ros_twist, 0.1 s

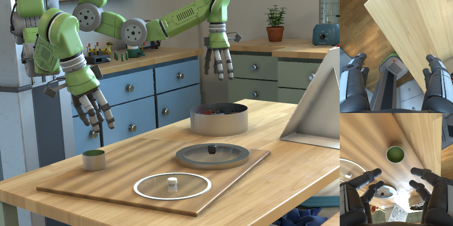R 428 -392 123, 18 25 -95, -79 61 1, 60, tips 18 -38 139, 18 38 139, -18 39 147, -18 -39 147. L 431 360 127, 0 0 -100, 69 -73 0, 126, tips 18 74 147, 18 -74 147, -18 -74 147, -18 74 147. Base. Camera 1224 -1503 446, -46 86 -22, 89 46 -5

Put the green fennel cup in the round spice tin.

right_twist: {linear: {x: -0.045, y: -0.077, z: -0.024}, angular: {x: -0.07, y: 0.06, z: 0.46}}
right_gripper: {position: 0.060}
right_thumb: {thumb_x: 0.000, thumb_y: 0.000, thumb_z: 0.000}
right_index: {index_x: 0.000, index_y: 0.000, index_z: 0.000}
right_middle: {middle_x: 0.000, middle_y: 0.000, middle_z: 0.000}
right_ring: {ring_x: 0.000, ring_y: 0.000, ring_z: 0.000}
left_twist: {linear: {x: 0.000, y: 0.000, z: 0.000}, angular: {x: 0.00, y: 0.00, z: 0.00}}
left_gripper: {position: 0.126}
left_thumb: {thumb_x: 0.000, thumb_y: 0.000, thumb_z: 0.000}
left_index: {index_x: 0.000, index_y: 0.000, index_z: 0.000}
left_middle: {middle_x: 0.000, middle_y: 0.000, middle_z: 0.000}
left_ring: {ring_x: 0.000, ring_y: 0.000, ring_z: 0.000}
cmd_vel: {linear: {x: 0.000, y: 0.000}, angular: {z: 0.00}}
